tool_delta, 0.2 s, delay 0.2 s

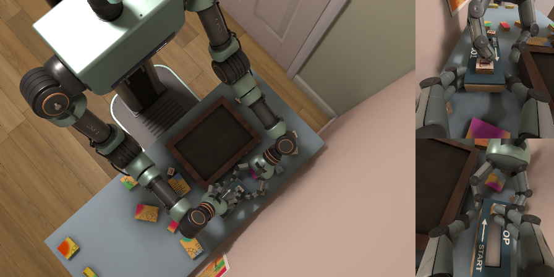R 77 1305 40, 52 71 47, 80 -22 -55, 32, tips 0 -25 146, 12 24 146, -12 25 147. L 120 1334 45, -61 50 -62, -71 1 71, 59, tips 0 39 146, 12 -37 146, -12 -38 146. Base. Camera 1361, 0 99 17, 100 0 0

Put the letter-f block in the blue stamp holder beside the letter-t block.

R482497474498502501504t500500500i500502500m500504501 L502500504500501500485t500474494i500519497m500520496 B500500500
